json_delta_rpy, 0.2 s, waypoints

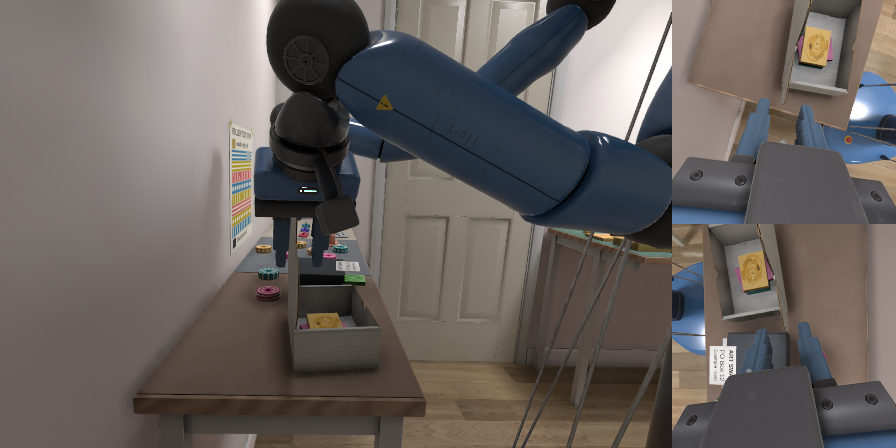R 619 -128 973, -13 53 -84, 97 23 0, 30. L 549 168 973, 13 -53 -84, -97 -23 0, 30. Base. Camera 485 569 1077, 6 -98 -17, -100 -6 4

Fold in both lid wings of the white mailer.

{"right": {"position": {"x": -0.7, "y": 5.8, "z": -10.4}, "rotation": {"roll": 0.0, "pitch": 0.0, "yaw": -0.5}}, "left": {"position": {"x": 0.4, "y": -6.4, "z": -10.4}, "rotation": {"roll": -0.3, "pitch": 0.4, "yaw": 1.0}}, "base": {"forward": -0.1, "left": -0.1, "turn_left": 0.0}}
